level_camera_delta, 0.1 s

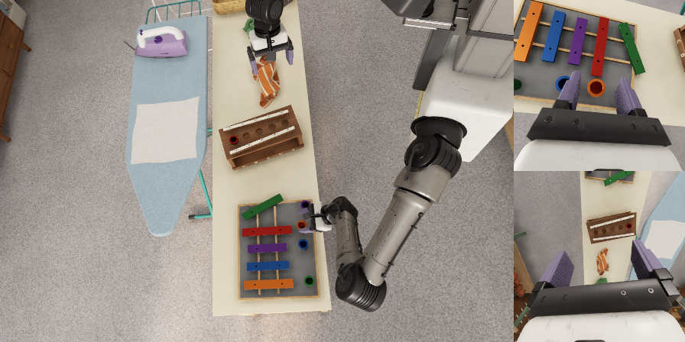R -110 883 685, -3 97 -26, -96 -10 -27, 94. L -62 1346 328, -80 60 -4, -4 1 100, 56. Base. Camera 1483, -16 92 37, 99 17 0

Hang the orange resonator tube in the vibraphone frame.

R500500500 L495515500
